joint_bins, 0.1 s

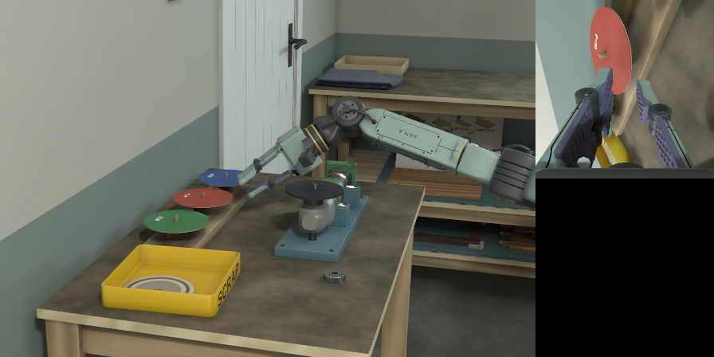R joints 48 84 -66 49 -77 58 -131, 1014 -196 84, 71 43 -56, -48 -29 -83, 24. Torso joints 577. Base. Camera 291 1323 604, 39 -87 -29, -91 -41 1

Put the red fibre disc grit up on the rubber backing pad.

124 128 129 120 129 128 123 51 128 128 128 128
